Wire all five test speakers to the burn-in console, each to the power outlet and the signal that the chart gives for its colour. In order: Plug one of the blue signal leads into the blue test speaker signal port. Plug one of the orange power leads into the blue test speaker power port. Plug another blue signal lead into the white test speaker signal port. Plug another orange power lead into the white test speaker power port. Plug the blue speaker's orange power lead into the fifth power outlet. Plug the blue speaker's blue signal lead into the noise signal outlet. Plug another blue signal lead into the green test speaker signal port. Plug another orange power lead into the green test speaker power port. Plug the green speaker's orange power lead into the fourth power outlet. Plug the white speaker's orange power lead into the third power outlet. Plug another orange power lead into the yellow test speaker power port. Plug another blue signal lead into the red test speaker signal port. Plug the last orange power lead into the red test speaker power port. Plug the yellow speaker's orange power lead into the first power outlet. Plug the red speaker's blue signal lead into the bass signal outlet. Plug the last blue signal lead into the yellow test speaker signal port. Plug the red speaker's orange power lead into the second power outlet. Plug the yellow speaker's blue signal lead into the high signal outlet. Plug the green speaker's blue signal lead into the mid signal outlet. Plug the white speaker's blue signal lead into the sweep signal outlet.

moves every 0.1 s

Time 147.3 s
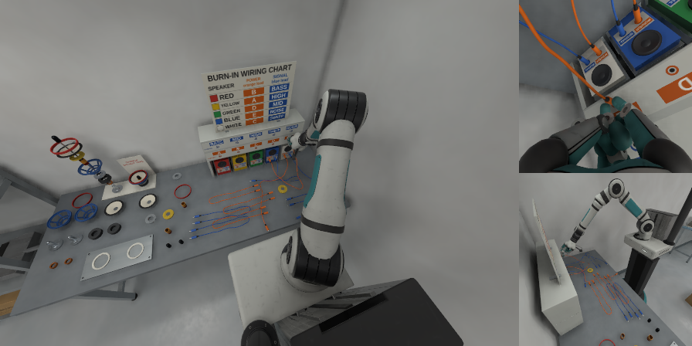C553 R549685443480577560478437574033t500536565i486513585m511515647r489515646l515503579e547561339

R504503488503499500500
R502502493
R500501499
R498501503
R498500504
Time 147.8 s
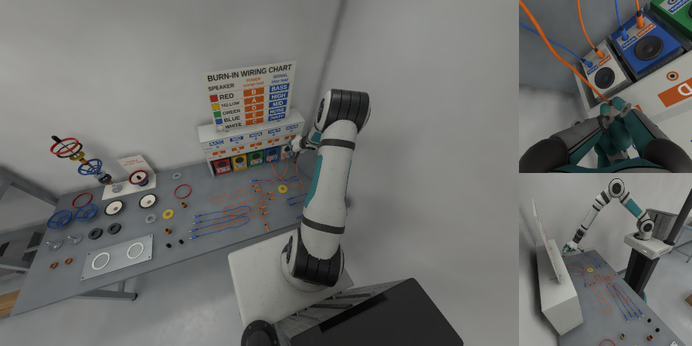C553 R550687441479576562477435572032t500536565i486513585m511515646r489515646l515503579e548561339

hold
R500499500501500499500m499500501r501501501
R500499500m498501502r501502501
Rr502503501
Rm497503502r502504501
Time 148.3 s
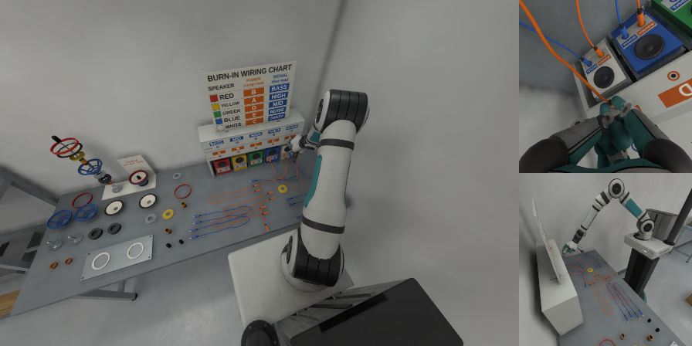C553 R550687442480575563477434572031t500535564i486513585m511513647r489514647l515503579e548561339

Rm491491495r509492496
Rm490490494r509491496
Rm490491494
Rm494498498r505499499
Rm495501499r504502500
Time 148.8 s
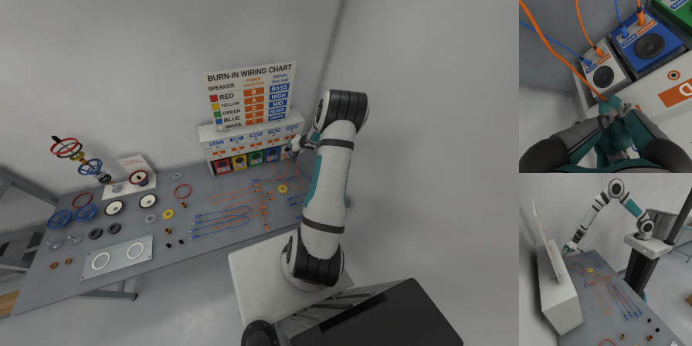C553 R550687442480575563477434572023t500536565i486513585m508507645r491508646l515503579e548561339

Rr505503500
hold
hold
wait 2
R499498501
R499496503
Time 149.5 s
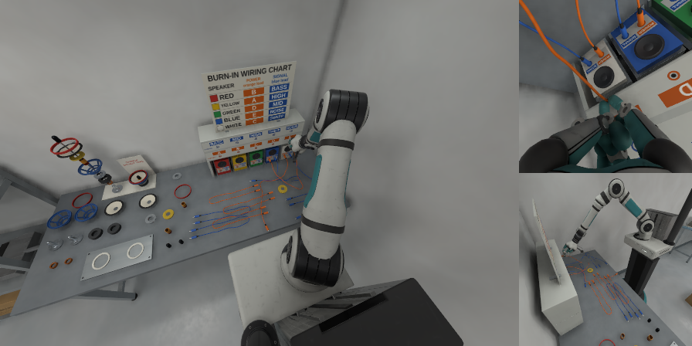C553 R550687442480576562477434572024t500535565i486513585m509508646r491508646l515503579e548561339

R498495506
R497495507
R496495508
R496495509m495505501r505507502
R497496508m496507502r504509503
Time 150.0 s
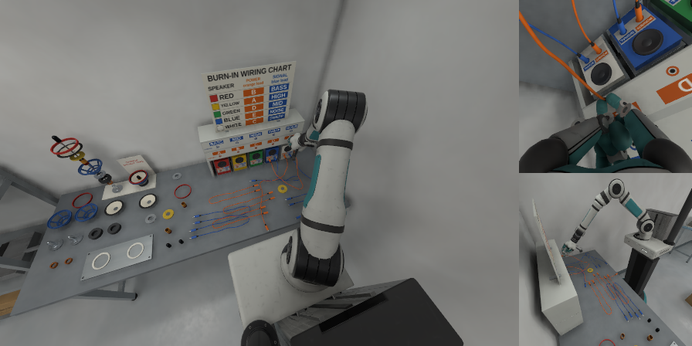C553 R549685445480576562477435572020t500536565i486513585m509502643r491502643l515503579e547561340

R497496507m496509503r503511504
hold
R498497504m497509503
R498497504
hold
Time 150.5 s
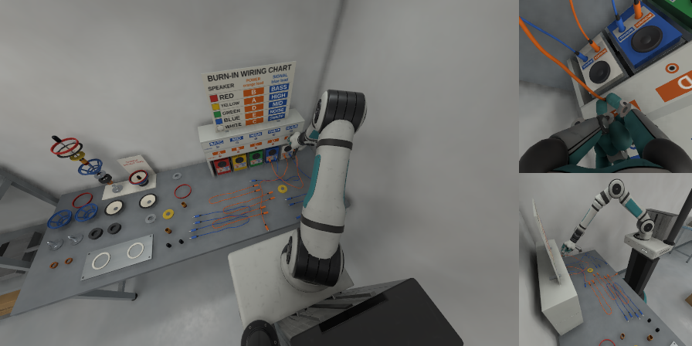C553 R548684446480576562477435572020t500535564i486513585m509502643r490502643l515503579e547561340

hold
R499498501
R500499498
R500500495
R501500494
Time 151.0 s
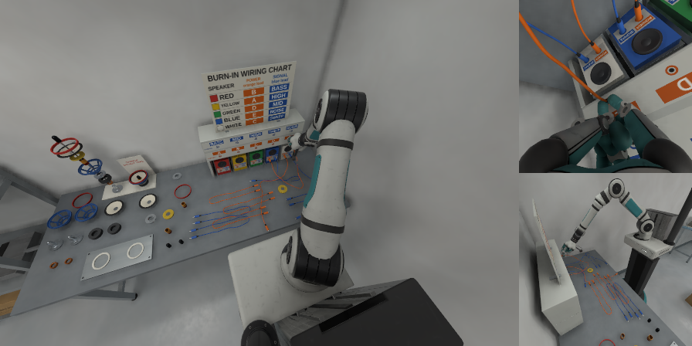C553 R549685444480576562477435572024t500536565i486513585m509508645r490507646l515503579e547561339

Rt500497527m497504501r505506501
R500498498m496501499r505502499
Rm495499498
Rt500496527r505500499
Rt500496527m505507500r495507500
hold
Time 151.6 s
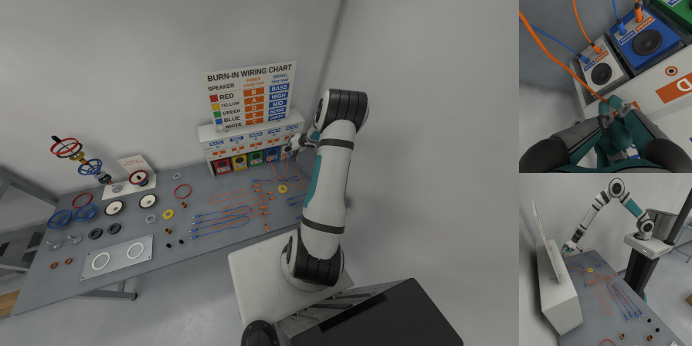C553 R549685443480576562477434572025t500535564i486513585m509509645r489509647l515503579e547560339

hold
Rm505507500r496507499
Rm505508500r496509500
Rm504508501r497507500
Rr499505501
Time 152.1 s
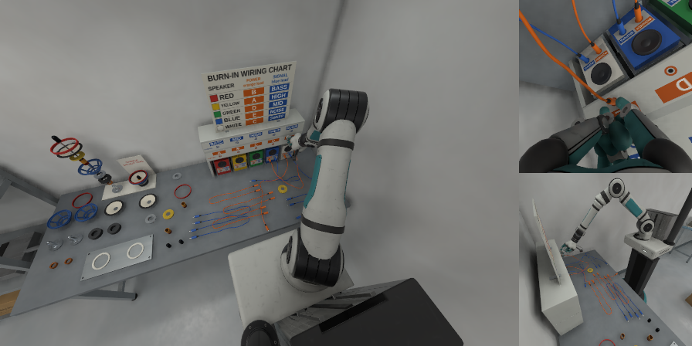C553 R549685443480575563477434572043t500536565i486513585m516520646r483521646l515503579e547560339

hold
Rm500501500
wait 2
R500498497
R501497495
R502493492
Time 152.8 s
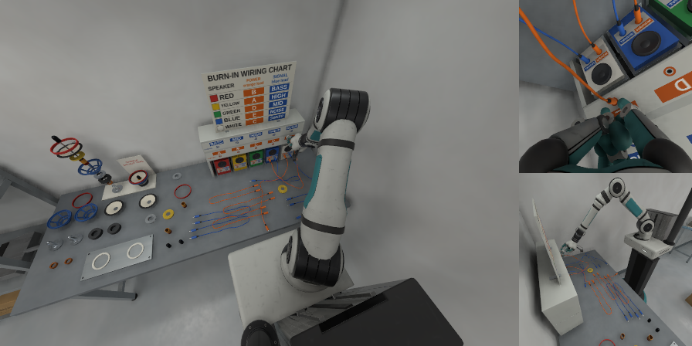C553 R549684442480576562477434572046t500535565i486513585m517523646r483523647l515503579e547560338

R503488489
R504484483500499500500
R503484478499497500500
R496490475499493500500
R487499474498488499500
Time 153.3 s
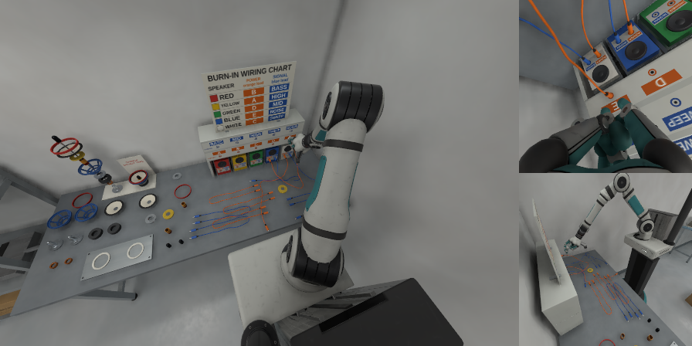C553 R549678432476576560472435570046t500535565i486513585m517523646r483523647l515503579e548553331

R475512476498482499500
R466521480498478499500
R461527481497475499500
R459528482498473499500
R458529482498472500500
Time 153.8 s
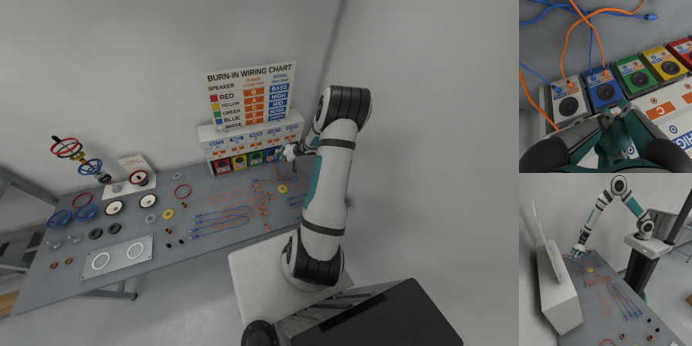C553 R529691421455579542442439554046t500536565i486513585m517523646r483523647l515503579e546557336

R458529483499472500500
R458530483499472501500
R458530483499472501500
R458529483500471501500
R458528484501471502500
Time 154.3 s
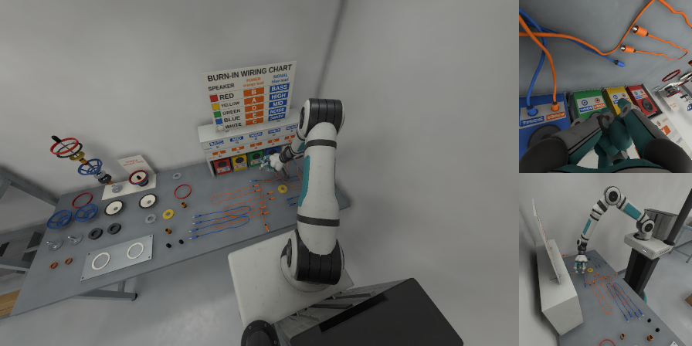C553 R506707412440579513423439518045t500535564i486513585m517523646r483523647l515503579e540570347

R462526485501473502500
R468522487501477502500
R477515491501484501500
R485509494501490501500
R493503497500495501500
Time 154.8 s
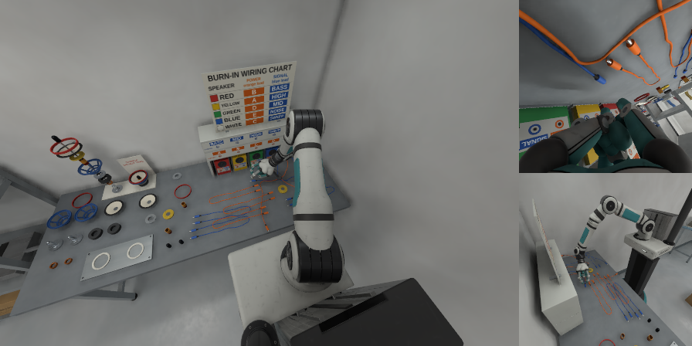C553 R493716406437577494423437492046t500536565i486513585m517523646r483523647l515503579e533582354

hold
R501499500500500500500
hold
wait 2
R502504499500501500500
R503510499500502500500
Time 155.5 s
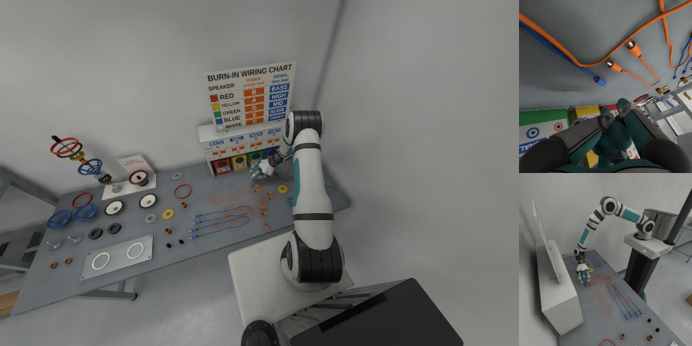C553 R493718406437577494423437493046t500535565i486513585m517523646r483523647l515503579e533583354

R505517498501503499500
R505521499501504499500
R503520498
R502516499
R501510499
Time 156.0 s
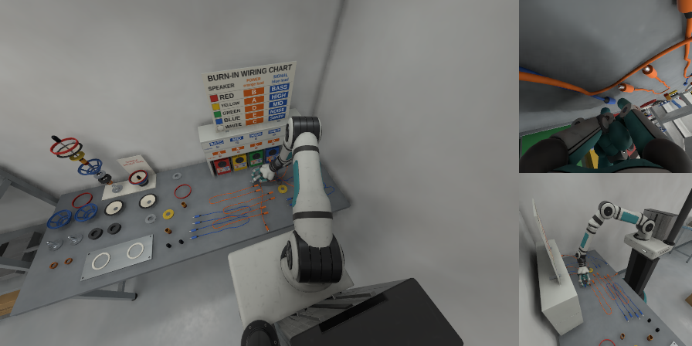C553 R495728406437578497422437496046t500535565i486513585m517523646r483523647l515503579e534590357

R500505499
R500501499
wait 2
Rm495493501r505493501
Rm493490497r508489497
Rm492490497r508489496
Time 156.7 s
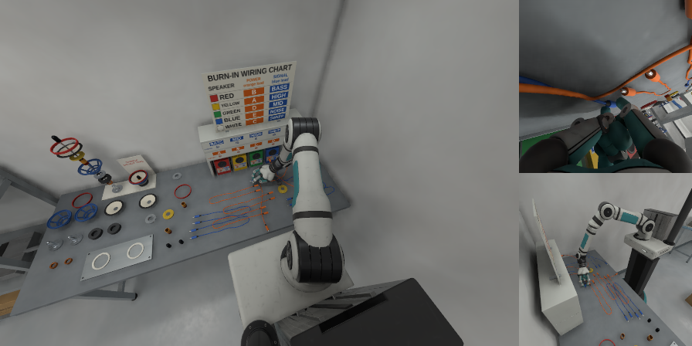C553 R495729406437578497422437495039t500536565i486513585m514519647r486519647l515503579e534591357

Rm491488494r509487493
Rm491489494r510487491
Rm490489493r511487490
Rm490491493r512488490
Rr514490489
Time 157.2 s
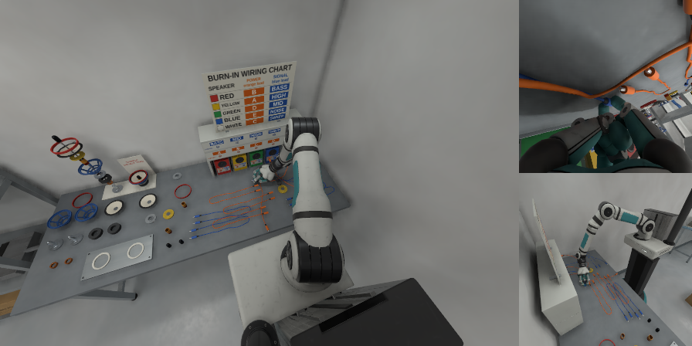C553 R494728406437578497422437495027t500535564i486513585m511510644r489509643l515503579e534591357

Rr516492490
Rm490494494r516493490
hold
hold
R501500499
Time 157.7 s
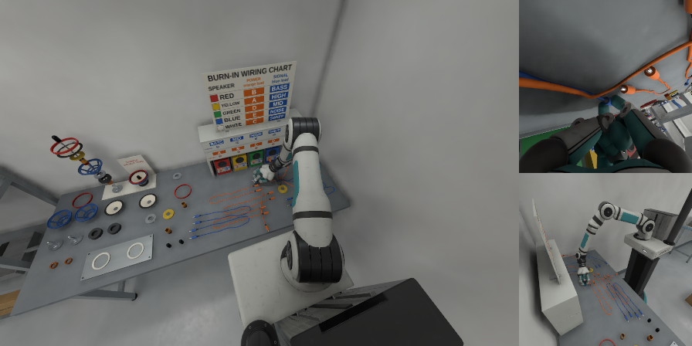C553 R494728406437578497422437495026t500536566i486513585m512509643r490508642l515503579e534591357

R501497499
R501489499500501500500
R502480500500502500500
R504469502500504499500
R507462505500507498500
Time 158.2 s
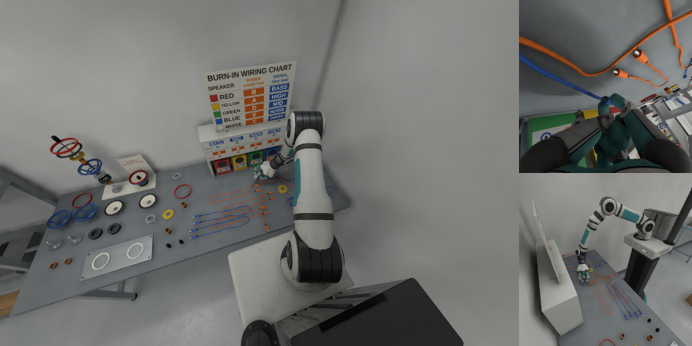C553 R496718407438578500422438499024t500535565i486513585m513506642r492506641l515503579e534584354

R511456508501511497500
R515454510501515497500
R520454511501518497500
R526457511501520498500
R531460510501521498500
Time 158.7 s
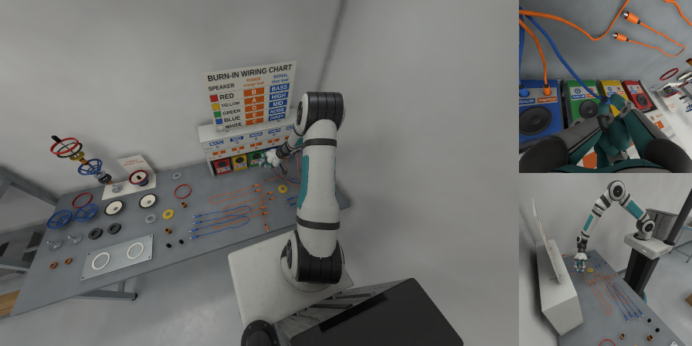C553 R506695414445581520422442523024t500535565i486513585m513505642r492506641l515503579e537563343

R535463508500522498500
R538464507501522499500
R539465507501522499500
R538465507502522499500
R538466507502522500500
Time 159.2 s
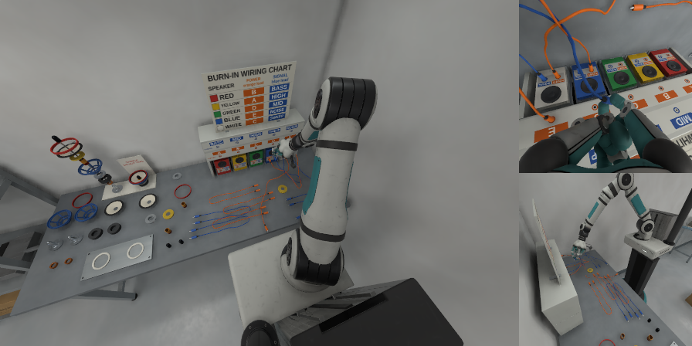C553 R526676419459581541436442551024t500536565i486513585m513505642r492506641l515503579e542549328

R538469509502522501500
R539474513502522501500
R539483517502522501500
R538490521502520501500
R531497524501517501500
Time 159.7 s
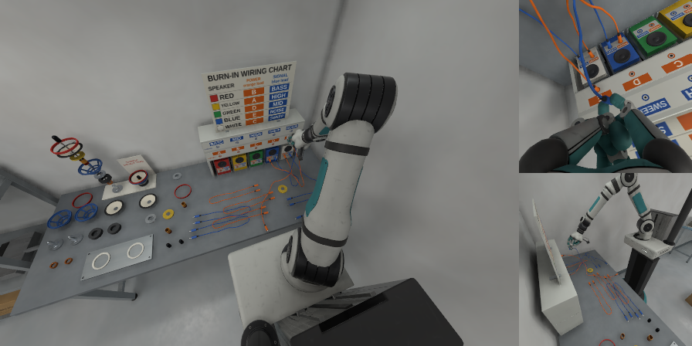C553 R547667429476579557462439569023t500535564i486513585m513505642r492506641l515503579e545545322

R522499525501513501500
R511500523501508501500
R503499520501504500500
R498499514
R497499509
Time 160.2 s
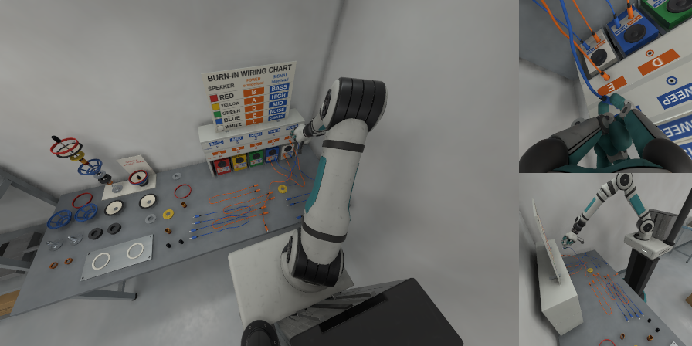C553 R551667439481578559470438572024t500536565i486513585m513505642r492506641l515503579e546549328

hold
hold
hold
hold
hold
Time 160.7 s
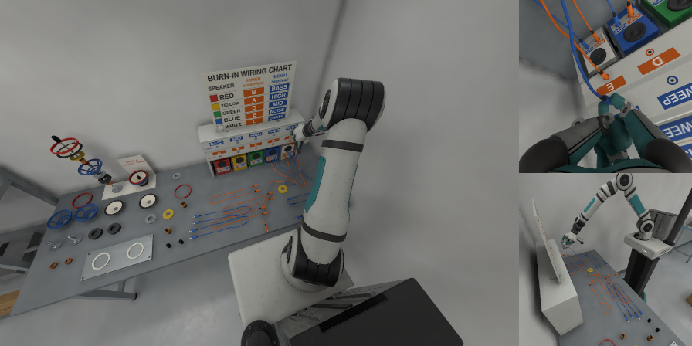C553 R551667440481578560470438572023t500535564i486513585m513505642r492506641l515503579e546550328

hold
R499498502498503502500
R498498505496505504500
R498498507495507504500
R498498508495508504500
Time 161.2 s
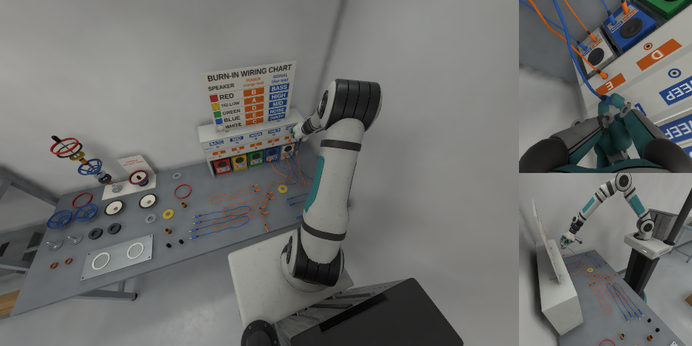C553 R550667442482581556479441578024t500536565i486513585m513505642r492506641l515503579e545551330

R497498507496506503500
R497499506498503502500
R498498506
R498498505
R498498504500500500500
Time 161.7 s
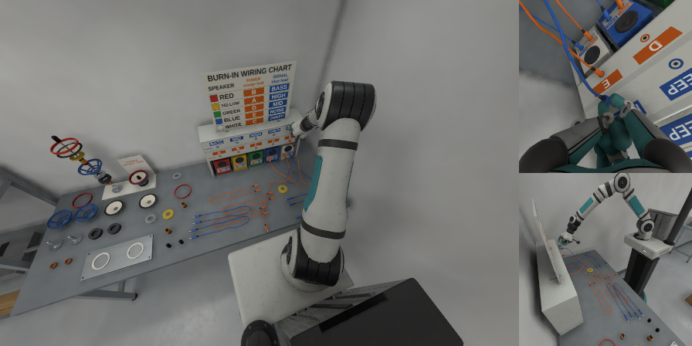C553 R549667446482582555483443580023t500535564i486513585m513505641r492505641l515503579e545553332

R499497503
R499496503
R499496502
R499497501
hold
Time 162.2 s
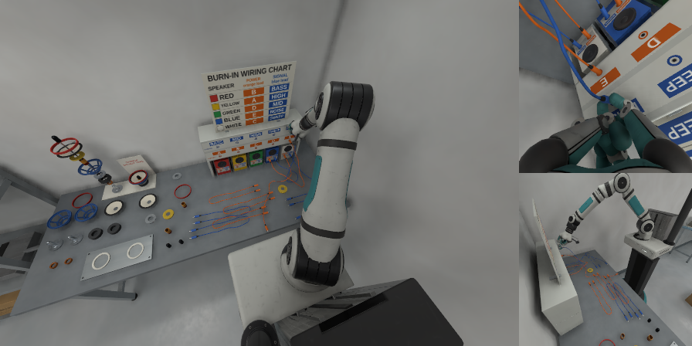C553 R548666447483582555484443580022t500535565i486513585m513503641r492503639l515503579e544553333

hold
R500498501
R499498503
R499498503
hold
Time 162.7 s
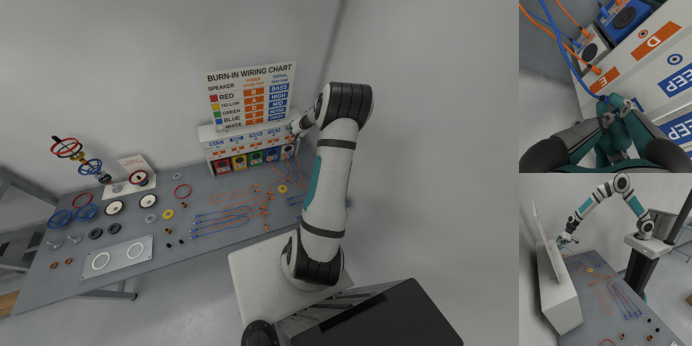C553 R548666448483582555483443580022t500535564i486513585m513502640r492502638l515503579e544554333

R500498499
R501499497
R501499497
hold
hold
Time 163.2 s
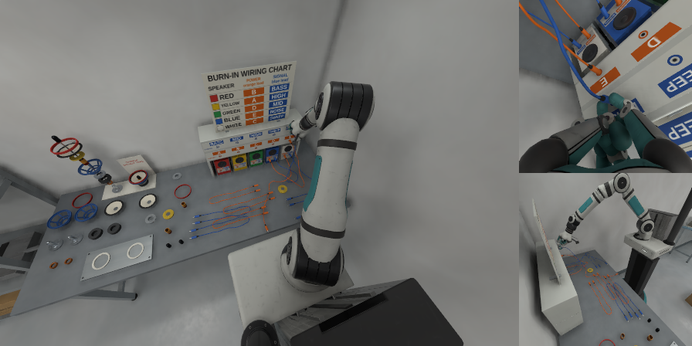C553 R548666447483582555484443580023t500536565i486513585m513503640r492503639l515503579e544553333

hold
hold
Rt500498528m503508500r496507500
Rt500498527m502509500r497508500
Rt500498527m501509500r497508500
Rt500497527m504511502r494511504
